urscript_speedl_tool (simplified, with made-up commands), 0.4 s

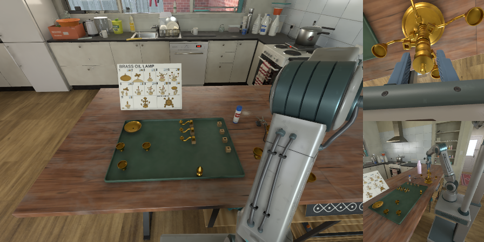R 461 407 447, 0 100 0, 99 0 -15, 41. Base. Camera 1542, 0 65 76, 100 0 0

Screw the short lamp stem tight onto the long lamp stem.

speedl(in_tool([0.000, 0.000, 0.000, -0.01, -0.01, -2.04]), a=5)
rq_move(161)
set_base([0.000, 0.000, 0.000])
